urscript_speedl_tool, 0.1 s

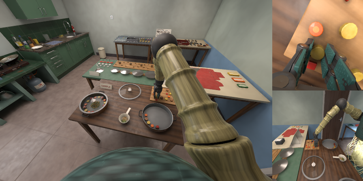R 229 761 702, 0 100 -1, 100 0 0, 28. Camera 801, 0 69 72, 100 0 0

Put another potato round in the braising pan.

speedl(in_tool([0.001, 0.003, -0.129, 0.00, 0.00, 0.00]), a=5)
rq_move(194)
